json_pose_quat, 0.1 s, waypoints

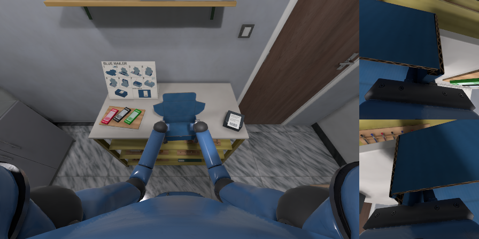R 603 -114 831, 58 1 -81, -3 100 -1, 21. L 592 114 828, 54 3 -84, -5 100 0, 13. Base. Head 0 55. Camera 96 1 1629, 58 0 -82, 0 -100 0
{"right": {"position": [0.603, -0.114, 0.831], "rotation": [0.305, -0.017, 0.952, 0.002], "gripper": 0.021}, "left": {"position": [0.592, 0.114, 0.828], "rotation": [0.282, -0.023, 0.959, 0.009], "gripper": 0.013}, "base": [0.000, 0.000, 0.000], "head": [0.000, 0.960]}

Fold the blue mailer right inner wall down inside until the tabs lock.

{"right": {"position": [0.607, -0.117, 0.814], "rotation": [0.315, -0.014, 0.949, 0.006]}, "left": {"position": [0.593, 0.113, 0.825], "rotation": [0.284, -0.011, 0.959, 0.003], "gripper": 0.009}, "head": [0.017, 0.962]}
